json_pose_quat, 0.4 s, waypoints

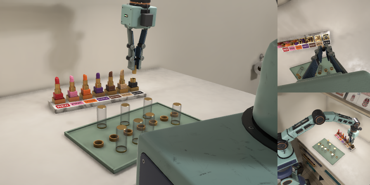R 689 -118 121, 7 2 -100, 19 -98 -1, 14. Camera -92 263 328, 84 -43 -34, -44 -90 4
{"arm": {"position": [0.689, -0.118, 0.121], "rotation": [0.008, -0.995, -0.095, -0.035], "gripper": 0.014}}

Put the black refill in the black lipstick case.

{"arm": {"position": [0.724, -0.130, 0.103], "rotation": [0.006, -0.995, -0.095, -0.042], "gripper": 0.012}}
